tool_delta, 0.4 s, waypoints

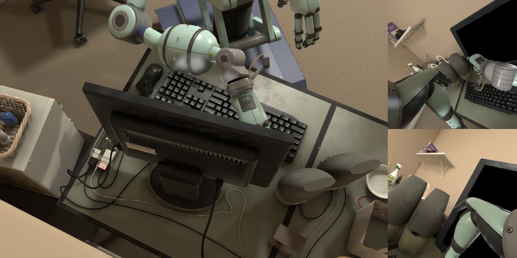R 153 1065 361, 25 81 -54, 16 -58 -80, 89, tips 14 -27 116, 20 113 121, 6 41 64, -10 38 59. L 211 911 604, 0 100 0, -33 0 94, 96, tips 15 12 123, 21 -106 124, 4 -106 125, -13 -107 122. Camera 1240, -2 94 35, 100 2 0

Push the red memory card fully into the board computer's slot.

R492513508500500501503t500499500i503506498m500500500r500500500 L500500500
